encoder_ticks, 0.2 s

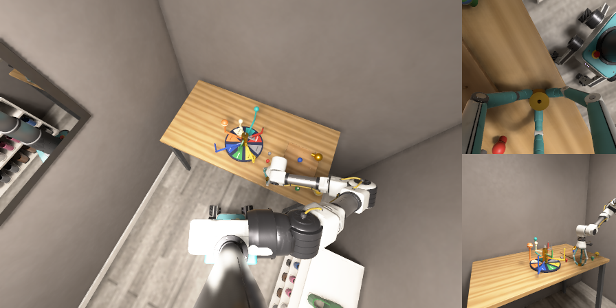R joints 42 59 -96 119 41 -65 -23, 341 -246 779, 0 0 -100, -12 99 0, 26, tips 0 -19 198, 17 9 199, -18 10 199. Torso joints 527. Base. Camera 30 -10 2026, 36 1 -93, 1 -100 -1
2521,2717,956,3405,2513,1309,1781,26,0,-19,198,17,9,199,-18,10,199,527,0,0,2048

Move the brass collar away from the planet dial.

2517,2714,955,3398,2509,1313,1782,12,0,-5,193,-4,-1,191,4,-3,191,527,0,0,2048
